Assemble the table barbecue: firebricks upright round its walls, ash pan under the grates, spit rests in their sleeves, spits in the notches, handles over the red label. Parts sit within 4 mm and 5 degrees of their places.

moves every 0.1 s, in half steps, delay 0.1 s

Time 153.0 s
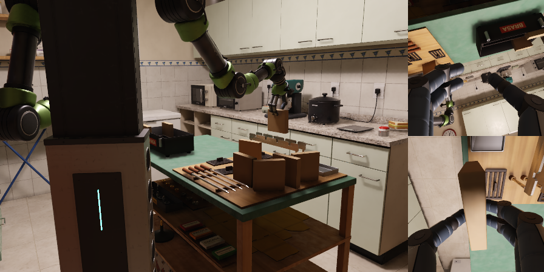C512 R592550640494599509420501440019t500481644i512518646m488517646e527514560 L406538595557560556455466582033t500526646i512475647m488475647e369534466

R364474483
R354486482499504502500
R351492483496504503500
R351494483496504503500
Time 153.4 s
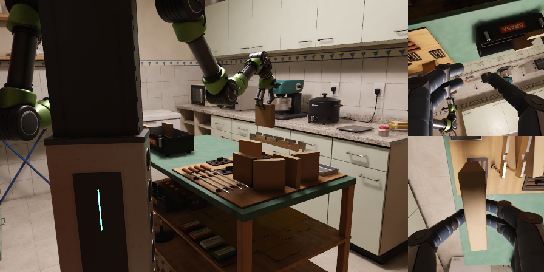C512 R574544639494599509419500441019t500481644i512518646m488517646e518521557 L406538595557560556455466582033t500526646i512475647m488475647e369534466

R353496484496504503500
R353496484498504504500
R351496483499504502500
R351496483499504502500
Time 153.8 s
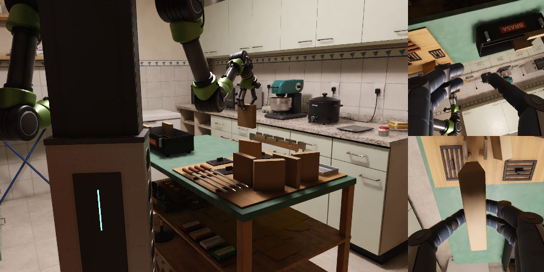C512 R551544637493599508418499443019t500481644i512518646m488517646e506528553 L406538595557560556455466582033t500526646i512475647m488475647e369534466

R358496482499504502500
R396496487
R439496491
hold
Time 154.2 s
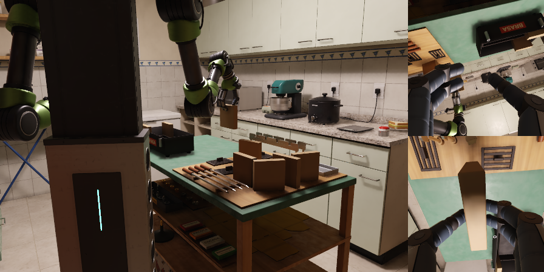C512 R529544635493599508417498445019t500481644i512518646m488517646e497532549 L406538595557560556455466582033t500526646i512475647m488475647e369534466

hold
hold
hold
hold
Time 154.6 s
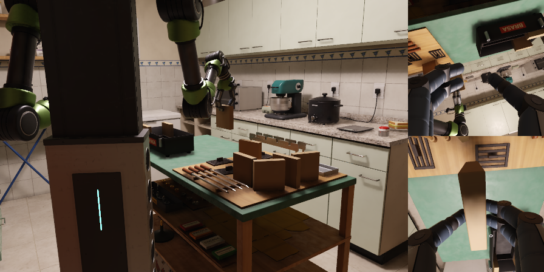C512 R526545635492599507416497445019t500481644i512518646m488517646e496532549 L406538595557560556455466582033t500526646i512475647m488475647e369534466

hold
R498492495
hold
hold
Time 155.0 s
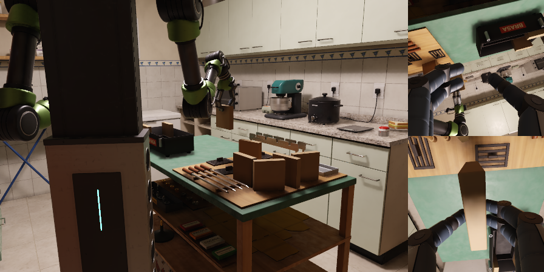C512 R526544635492599507417497445019t500481644i512518646m488517646e496532549 L406538595557560556455466582033t500526646i512475647m488475647e369534466

R497494496
hold
hold
Rt500521491 B502502500
B508508500
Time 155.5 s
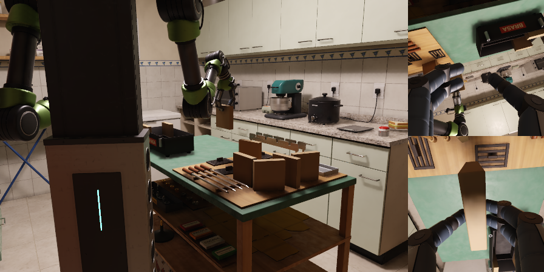C512 R526544634492599507417497445019t500481644i512518646m488517646e496532549 L406538595557560556455466582033t500526646i512475647m488475647e369534466

B516517499
R493494501498500499500 B525527499
B532535499
B538542499
